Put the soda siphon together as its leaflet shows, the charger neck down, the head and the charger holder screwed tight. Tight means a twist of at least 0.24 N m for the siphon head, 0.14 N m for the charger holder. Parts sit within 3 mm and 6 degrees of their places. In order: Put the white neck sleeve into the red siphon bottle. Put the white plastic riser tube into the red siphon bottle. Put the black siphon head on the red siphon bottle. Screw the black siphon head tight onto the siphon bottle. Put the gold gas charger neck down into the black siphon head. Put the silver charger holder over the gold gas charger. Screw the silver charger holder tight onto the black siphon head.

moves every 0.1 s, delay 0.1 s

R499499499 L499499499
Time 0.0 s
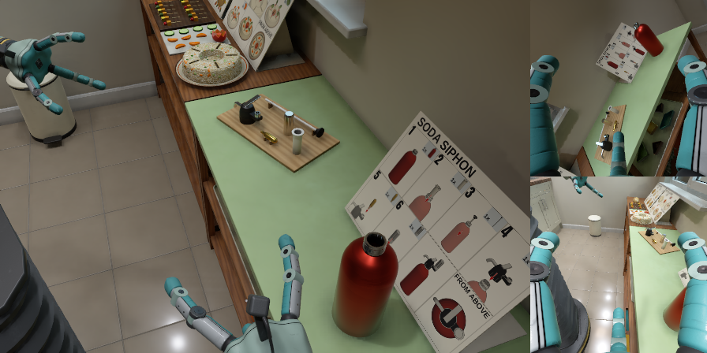C543 R497621326465523591588542524142t500418647i571541647m429541647e469643237 L412620448594515468465529411142t500582647i571459647m429459647e298579443

B503501496
B511503487
B521506474
B532509462
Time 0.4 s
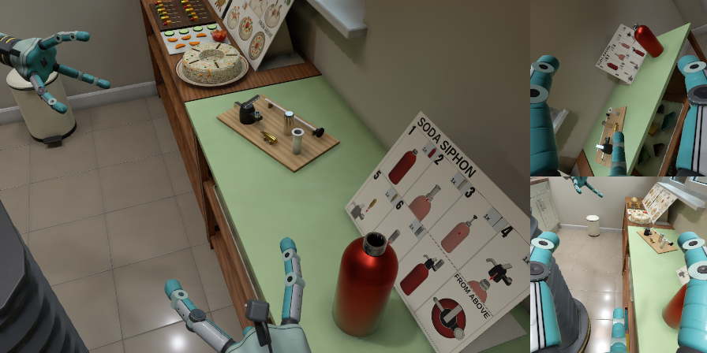C543 R498620325467523592588542521142t500418647i571541647m429541647e469643237 L416619449593515466463530412142t500582647i571459647m429459647e301579446

B541511451
B549513442
B554514436
B556514433
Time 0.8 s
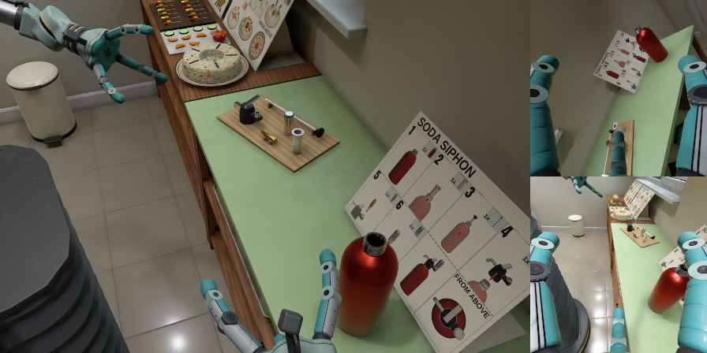C543 R510620322482523596591542507142t500418647i571541647m429541647e467643239 L447620457587515452450529418142t500582647i571459647m429459647e330579469

B556514432
B555514434
B551513440
B544511448
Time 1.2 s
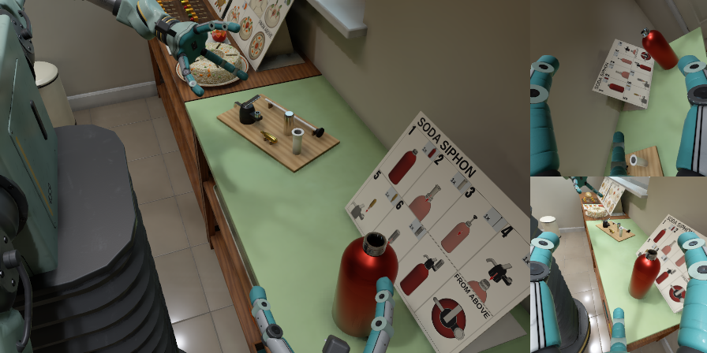C543 R523621315501523597590542489142t500418647i571541647m429541647e464643242 L489620460575515436435529430142t500582647i571459647m429459647e376579494

B535509457
B526507468
B515505482
hold
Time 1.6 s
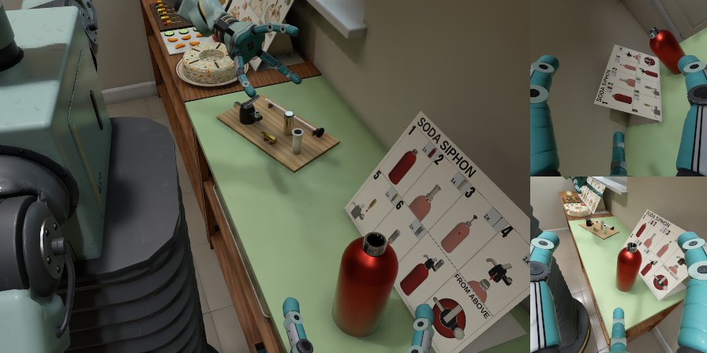C543 R531621310512523597588542479142t500418647i571541647m429541647e463643244 L514620457567515428427529438142t500582647i571459647m429459647e409578506

hold
hold
hold
hold
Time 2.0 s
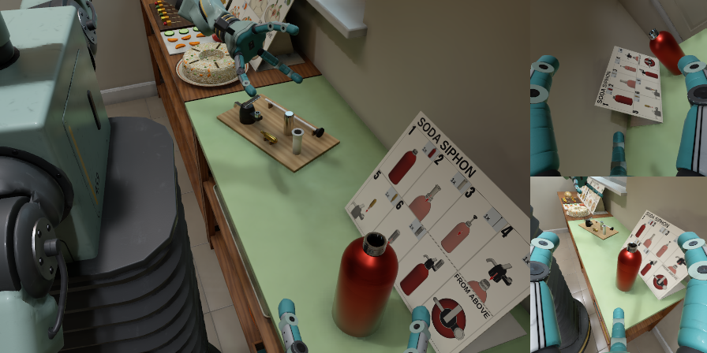C543 R529620309512523597588542479142t500418647i571541647m429541647e463643244 L513619457567515428427530438142t500582647i571459647m429459647e411578507

L502500500
hold
hold
hold
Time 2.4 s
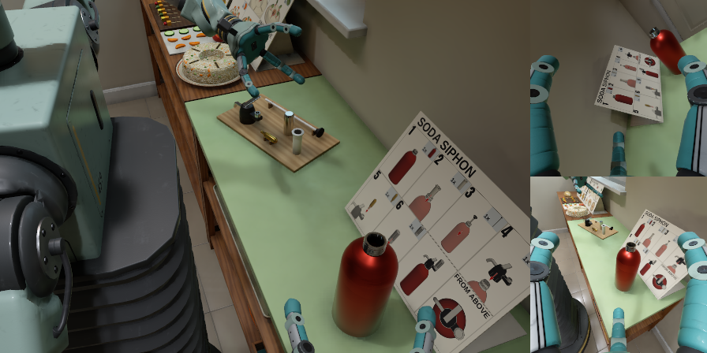C543 R531621310512523597588542479142t500418647i571541647m429541647e463643244 L514620457567515428427529438142t500582647i571459647m429459647e411579507

Rt500499499i501501499m499501499
Rt500493496i507504496m493504496
Rt500483490i515509491m485509491
Rt500477484i521512485m479512485
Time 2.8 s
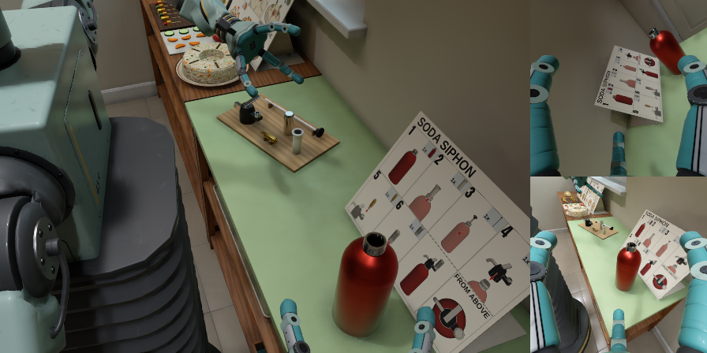C543 R530621310512523597588542479142t500414644i574543645m426543645e463643244 L514620457567515428427529438142t500582647i571459647m429459647e411579507

Rt500480484i519511485m481511485
hold
hold
hold
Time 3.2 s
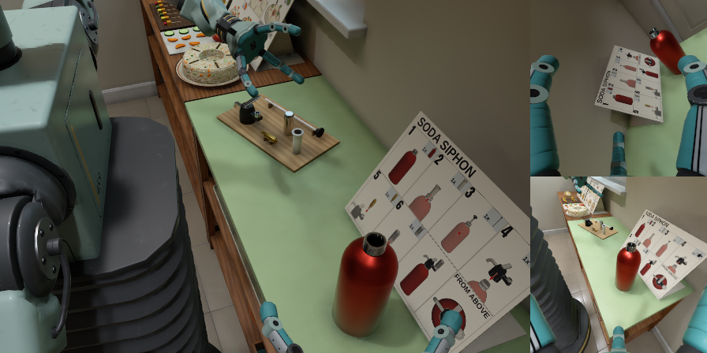C543 R530621310512523597588542479142t500392628i595555630m405555630e463643244 L514620457567515428427529438142t500582647i571459647m429459647e411579507

hold
R498507504499501499500t500507506i493496504m507496504 L501507506t500493500i494503500m506503500
R497515508498503497500t500512510i488493508m512493508 L503516513501500500500t500488500i489506500m511506500
R496523512497505495500t500512510i489494508m511494508 L506526524504500501500t500489500i490506500m510506500
R495526514497507494500t500501501i499499501m501499501 L507531532508500503500t500491500i491506500m509506500
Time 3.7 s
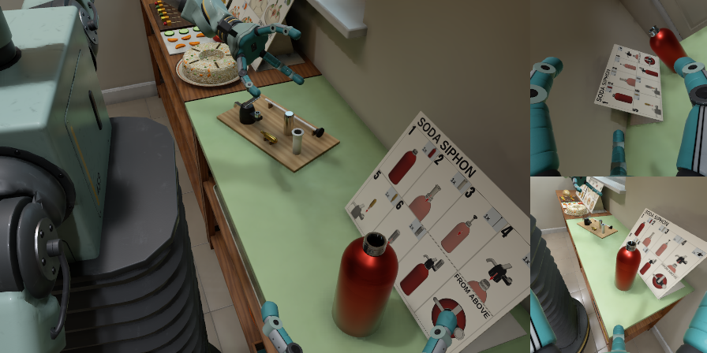C543 R530623311514524596589541477142t500397632i589552633m411552633e462644245 L514622459567515428427530438135t500575647i565462647m435462647e412581507

R495527515496508493500t500508504i488493507m512493507 L508532540513500504500t500494500i490506500m509506500
R494526514496508493500t500503502i497498503m503498503 L508530544517500506500t500495500i490506500m510506500
R494525514495508492500i496498503m504498503 L508524547522500507500t500495500i490505500m510505500
R494525513495508492500t500501501e476518518 L508518548525500507500t500493500i490505500m510505500
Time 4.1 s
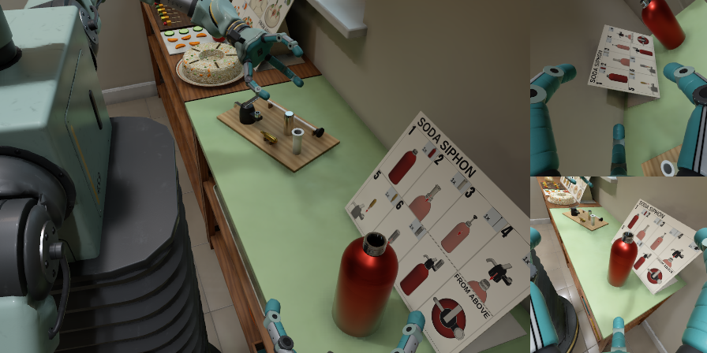C543 R529633316524526593589532468142t500406638i580546640m420546640e454650250 L517634472566528430425534443109t500565647i553470647m447470647e414589507

R494526513495509493500t500510505i484491508m516491508 L507512547528499508500t500492500i490506500m510505500
R495526513495509493500t500501501i500500501m500500501 L506509545529499508500t500492500i490506500m510506500
R494525513495509494500t500505503i491494505m509494505 L506505543531499509500t500492500i490506500m510506500
R494525513494509495500t500495498i507504496m493504496 L505502541531498509500t500491500i490506500m510506500
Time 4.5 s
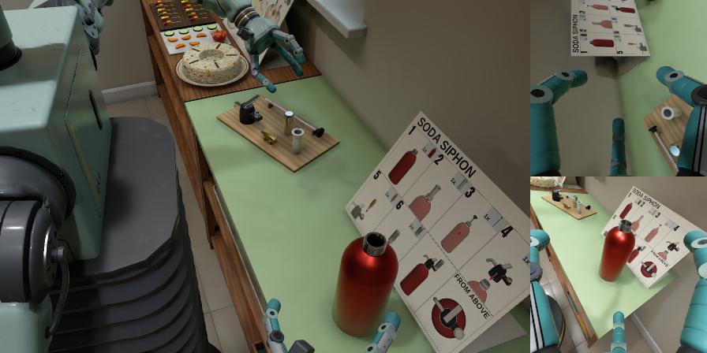C543 R528642321536529589588522457142t500412642i573543644m427543644e445656256 L520640489562554443422543455086t500557647i542476647m458476647e417591507

R494525513494509496500 L505500538532498509500t500491500i489506500m511506500
R495526514494508496500t500496498 L504499536532498510500t500490500i495503500m506503500
R495526514494508497500e479512524 L504497533533497510500t500488500i495503500m505503500
R495526514494508498500 L504496532533496511500t500488500i497502500m503502500
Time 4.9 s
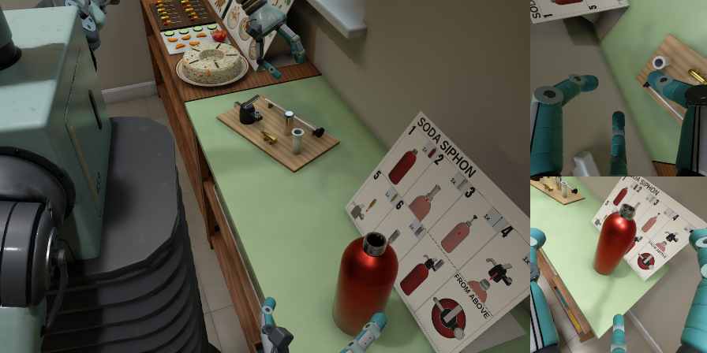C543 R526651326547533582583513447142t500407640i579546641m421546641e436660262 L522642504556577469417548471061t500546647i530482647m469482647e420591507

R495526514494508499500 L505497529532496512500t500496499i494504498m506504498
R495526514494508499500 L505497527530496513500t500486495i481511492m519511492
R495526515494508499500 L506501520526495517500t500496499i496502499m504503499
R496525514493508499500 L506506512519494520500t500487496i488507495m512507495
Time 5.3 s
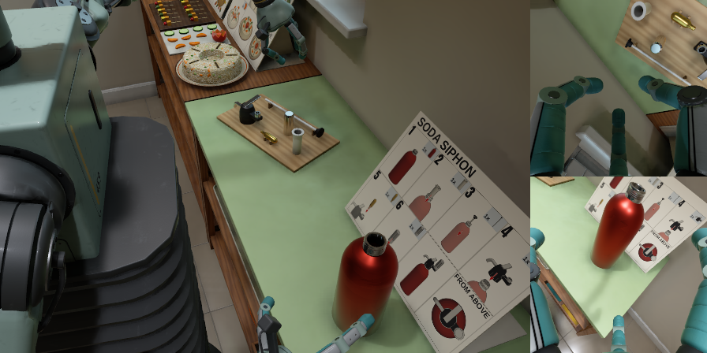C543 R525661331555537574578507438142t500407640i580546640m420546640e429664271 L523642516544590503412544485042t500534646i523487645m477487645e427593507

R497522513493508499500 L507516495507495521500t500503503i510494504m490494504
R499517511494507499500e489508528 L506525479495497521500t500503502
R499510507e493506521 L504532467488499519500
R499504503498502500500e498503511 L503536461487500516500
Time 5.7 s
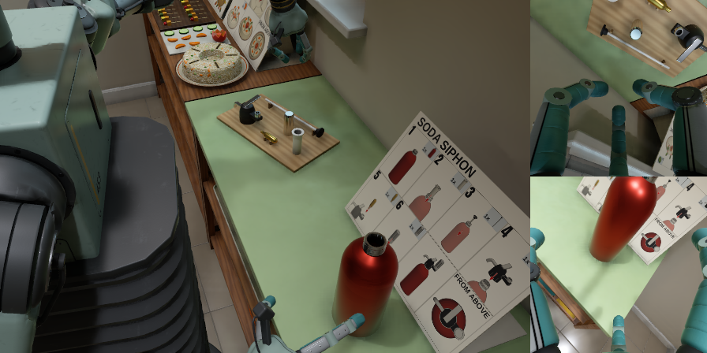C543 R525670336563542566572501430142t500407640i580546640m420546640e423666280 L525647517521596516404524484038t500530646i523487645m477487645e442597504

L502539459489501513500
L501541460492502510500
L500542464495502507500
L500541470498502504500
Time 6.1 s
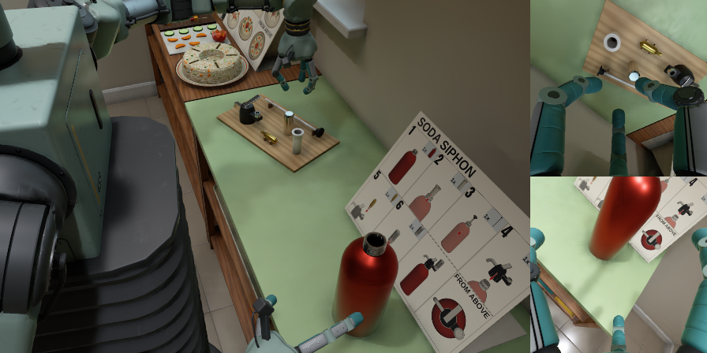C543 R525671337564543564571500429142t500407640i580546640m420546640e422667283 L526661503504600502402504483046t500531646i527484647m473484647e453603500

L500536479
L499528487
L499516494
hold
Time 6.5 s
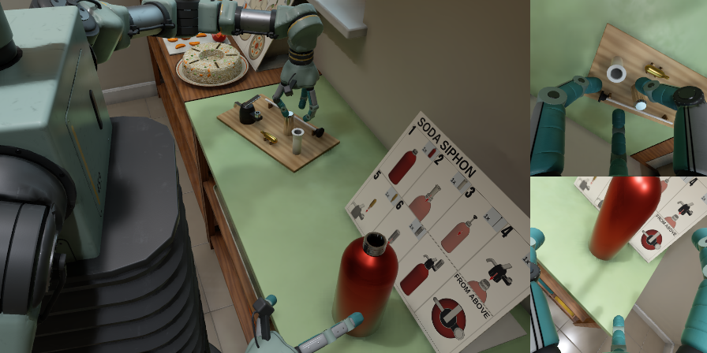C543 R525671337564543564571500429142t500407640i580546640m420546640e422667283 L526675495500600500401500485046t500531647i527484647m473484647e456610497

hold
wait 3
R499499498 L499497499
L499496498
hold
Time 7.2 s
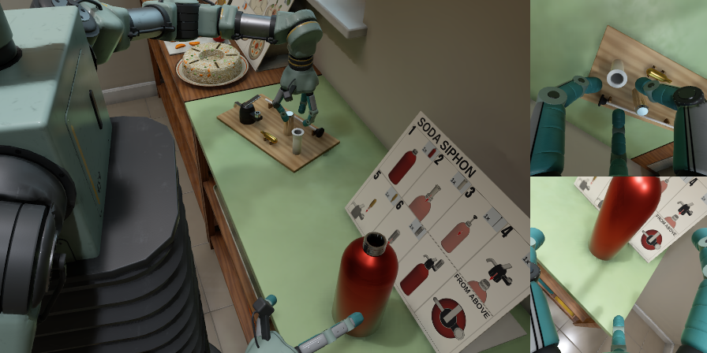C543 R525671337564543564571500429142t500407640i580546640m420546640e422667283 L526677495501600500401501485046t500531647i527484647m473484647e456611497

R499499498
hold
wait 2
R504505504 L500507499
R510512509501500499500 L501516499
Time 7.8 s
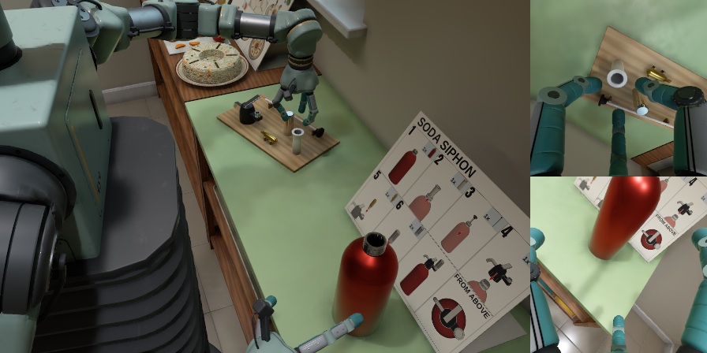C543 R525671336564543564571500429142t500407640i580546640m420546640e422667283 L526676494501600500401501485046t500531647i527484647m473484647e456611497

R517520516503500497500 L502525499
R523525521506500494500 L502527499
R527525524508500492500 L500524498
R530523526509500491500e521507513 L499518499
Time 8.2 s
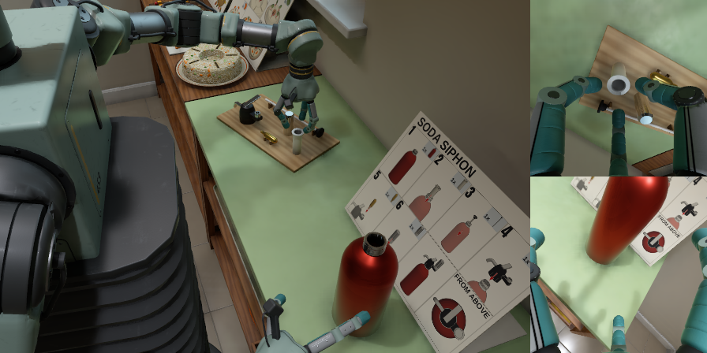C543 R530677341565539565571500429142t500407640i580546640m420546640e425669288 L527684494500600500401500485046t500531647i527484647m473484647e457615495

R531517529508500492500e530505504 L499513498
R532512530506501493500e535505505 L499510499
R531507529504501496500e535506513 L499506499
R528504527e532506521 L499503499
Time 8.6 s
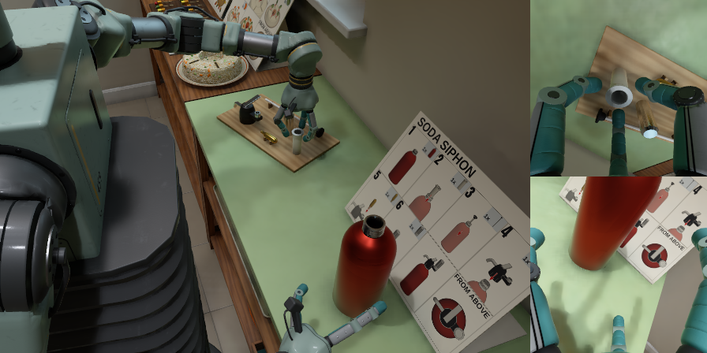C543 R541684352568526568571500429142t500407640i580546640m420546640e434671291 L527690494500600500401500485046t500531647i527484647m473484647e457618493

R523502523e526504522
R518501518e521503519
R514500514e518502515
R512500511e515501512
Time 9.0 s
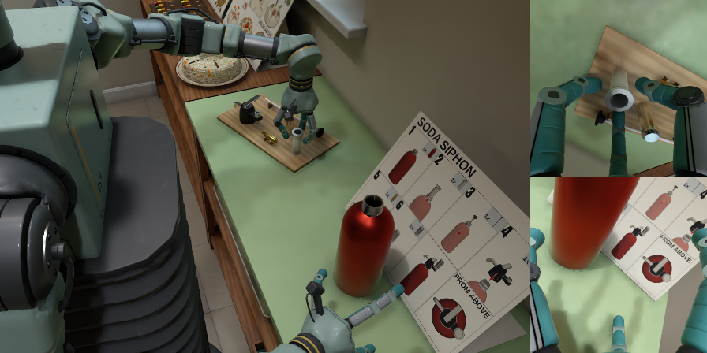C543 R550685361569524568570500429142t500407640i580546640m420546640e443673298 L527691495501600500401501485046t500531647i527484647m473484647e457618493

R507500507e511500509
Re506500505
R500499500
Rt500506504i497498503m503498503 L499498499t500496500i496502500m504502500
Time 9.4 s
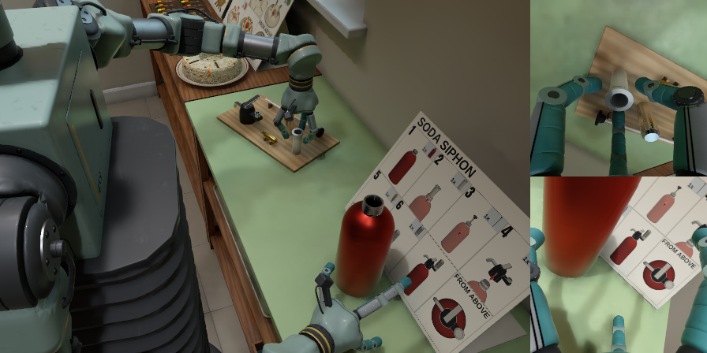C543 R554686364569524568570500429142t500407640i580546640m420546640e446673301 L527691494501600500401501485046t500531647i527484647m473484647e457618493

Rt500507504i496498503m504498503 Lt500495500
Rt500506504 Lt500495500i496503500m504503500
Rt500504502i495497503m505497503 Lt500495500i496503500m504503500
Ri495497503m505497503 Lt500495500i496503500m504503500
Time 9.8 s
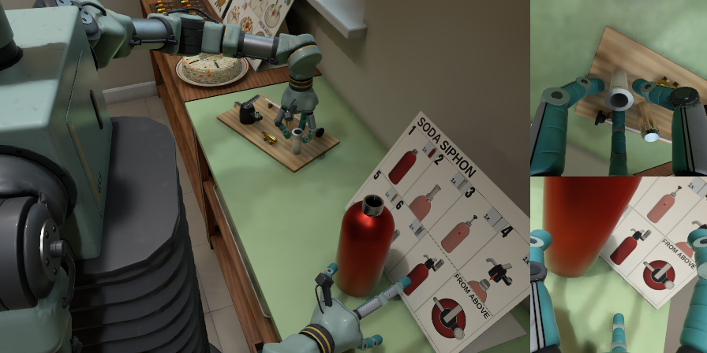C543 R554686364569524568570500429142t500413644i577545643m423545643e446673301 L527691494501600500401501485038t500527646i524486647m476486647e457618493

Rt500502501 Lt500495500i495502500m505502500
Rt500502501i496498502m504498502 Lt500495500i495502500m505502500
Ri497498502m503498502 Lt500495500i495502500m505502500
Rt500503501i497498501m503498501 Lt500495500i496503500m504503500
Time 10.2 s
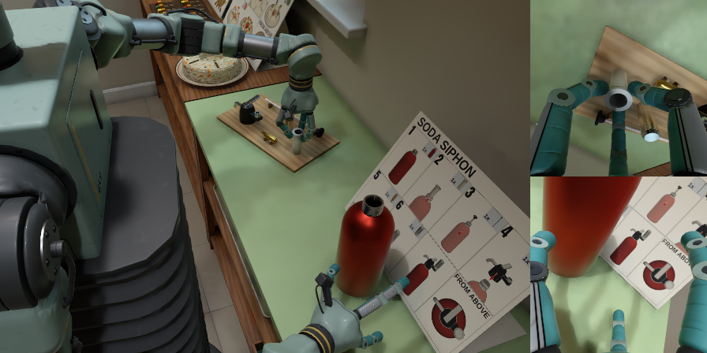C543 R554686364569524568570500429142t500416645i573542645m427542645e446673301 L527691495501600500401501485027t500521646i519489647m481489647e457618493

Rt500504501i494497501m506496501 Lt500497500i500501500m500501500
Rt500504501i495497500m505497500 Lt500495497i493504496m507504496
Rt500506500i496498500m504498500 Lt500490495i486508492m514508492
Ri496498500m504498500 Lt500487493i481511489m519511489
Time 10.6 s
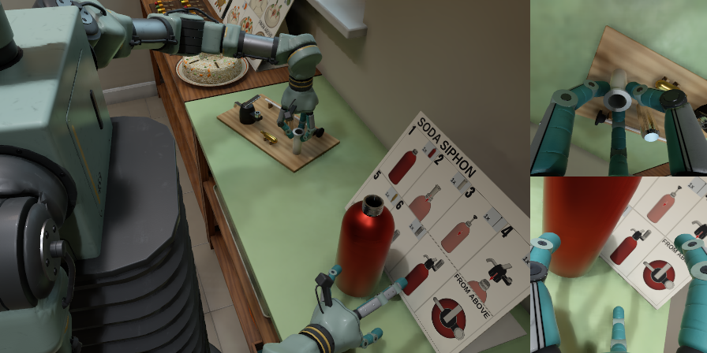C543 R554686364569524568570500429139t500420647i566539647m434538647e446673301 L527691494501600500401501485022t500518647i517490647m483490647e457618493

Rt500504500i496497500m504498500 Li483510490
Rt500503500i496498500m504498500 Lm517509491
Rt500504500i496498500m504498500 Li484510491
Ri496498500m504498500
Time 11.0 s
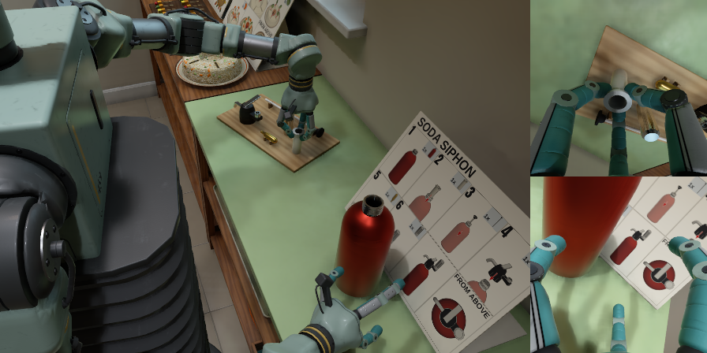C543 R554686364569524568570500429128t500426647i562536647m438536647e446673301 L527691495501600500401501485019t500517646i515491646m484491646e457618493

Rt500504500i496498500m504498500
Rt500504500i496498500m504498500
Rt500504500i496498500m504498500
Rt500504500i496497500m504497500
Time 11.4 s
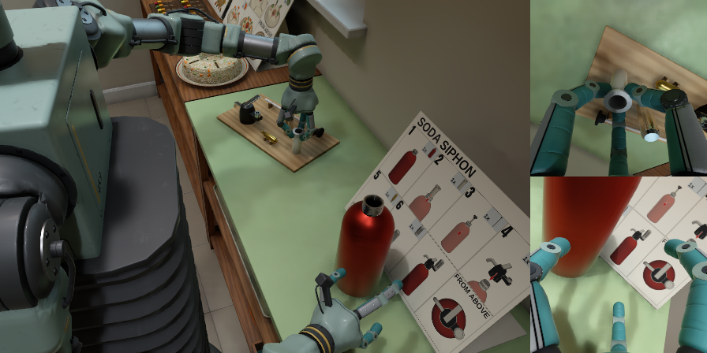C543 R554686364569524568570500429118t500431647i557533647m443533647e446673301 L527691494501600500401501485019t500517646i515491646m484491646e457618493

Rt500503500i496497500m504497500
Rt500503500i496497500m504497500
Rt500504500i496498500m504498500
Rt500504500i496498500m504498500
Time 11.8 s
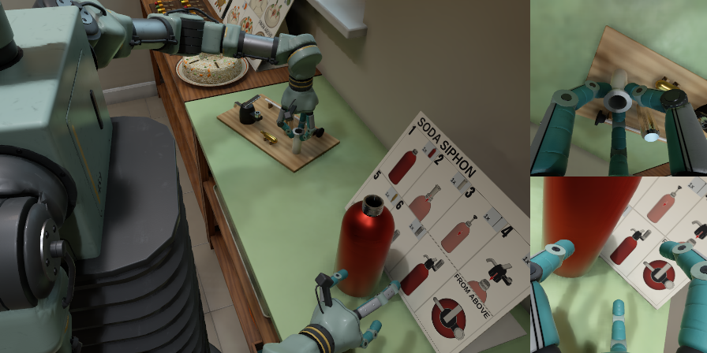C543 R554686364569524568570500429108t500435647i552530647m447530647e446673301 L527691494501600500401501485019t500517646i515491646m484491646e457618493

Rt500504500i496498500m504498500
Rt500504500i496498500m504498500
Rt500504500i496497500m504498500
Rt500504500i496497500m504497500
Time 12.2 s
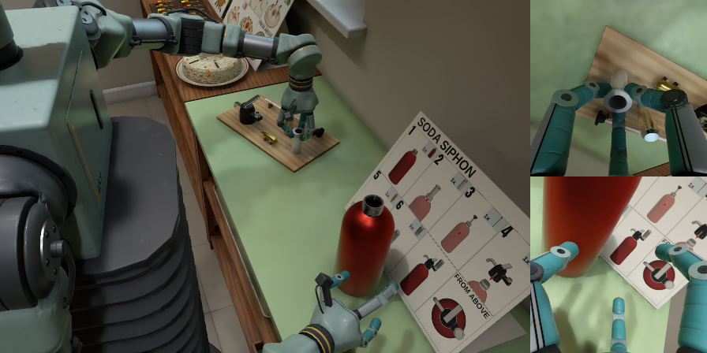C543 R554686364569524568570500429098t500440646i548528647m452528647e446673301 L527691494501600500401501485019t500517646i515491646m484491646e457618493

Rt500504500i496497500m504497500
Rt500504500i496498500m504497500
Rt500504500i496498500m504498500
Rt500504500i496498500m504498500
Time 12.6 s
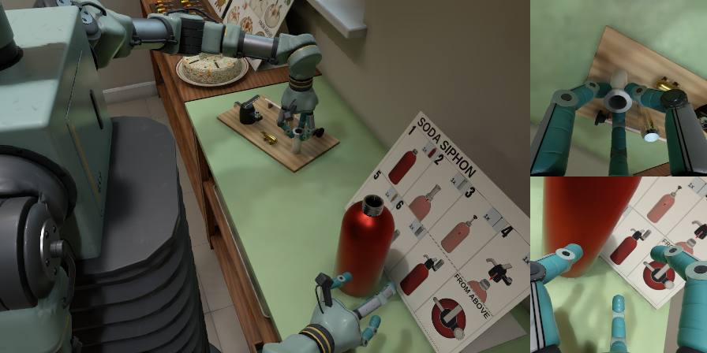C543 R554686364569524568570500429087t500445646i544525647m456525647e446673301 L527691494501600500401501485019t500517646i515491646m484491646e457618493

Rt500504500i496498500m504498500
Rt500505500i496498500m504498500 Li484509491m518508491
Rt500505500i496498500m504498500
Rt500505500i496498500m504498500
